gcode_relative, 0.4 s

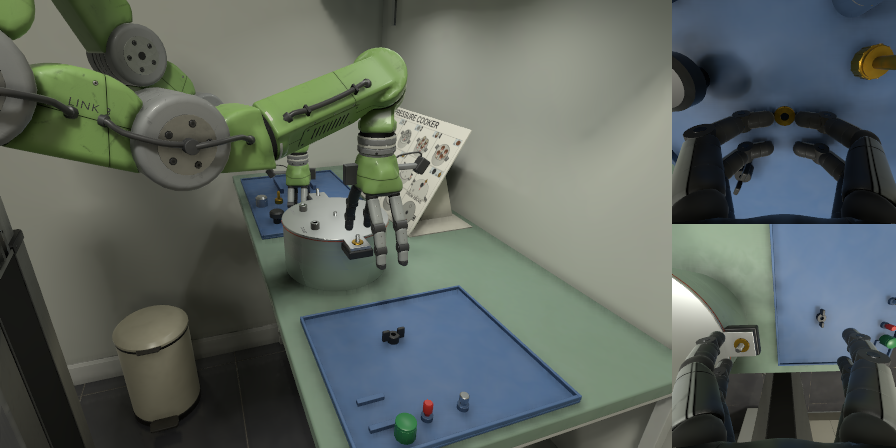R 468 -99 157, 0 0 -100, -13 -99 0, 126, tips 18 -74 147, 18 74 147, -18 74 147, -18 -73 147. L 525 417 3, 0 0 -100, 44 90 0, 20, tips 19 18 131, 18 -18 131, -18 -18 130, -18 18 131. Base. Camera 141 -639 465, 39 83 -41, 90 -43 -1

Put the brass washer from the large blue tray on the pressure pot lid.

T1 G91 G1 X0.0 Y0.0 Z0.0 A0.0 B0.0 C0.0 S126.0
T2 G91 G1 X0.0 Y0.0 Z0.0 A0.0 B0.0 C0.0 S10.8
T2 M100 (thumb) 0.0 -1.6 0.4
T2 M100 (index) 0.0 2.9 -0.3
T2 M100 (middle) 0.0 5.1 -0.3
T2 M100 (ring) 0.0 -5.2 -0.3
